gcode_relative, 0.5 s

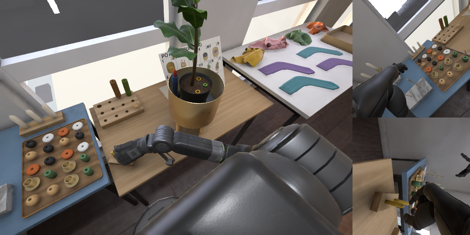R 392 -25 106, 75 15 -64, -20 98 0, 14, tips 15 26 124, 15 67 126, 6 43 75, -10 40 66, -21 39 60. L 371 403 339, 0 0 -100, -97 26 0, 96, tips 14 31 112, 21 -124 112, 4 -125 113, -13 -125 110, -29 -121 89. Base. Head -36 52. Camera 63 -43 678, 48 -37 -80, -59 -81 2

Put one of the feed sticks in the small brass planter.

T1 G91 G1 X-0.6 Y1.2 Z-19.9 A0.0 B0.0 C0.0 S4.8
T1 M100 (thumb) 0.2 5.9 0.0
T1 M100 (index) 0.3 -6.3 0.0
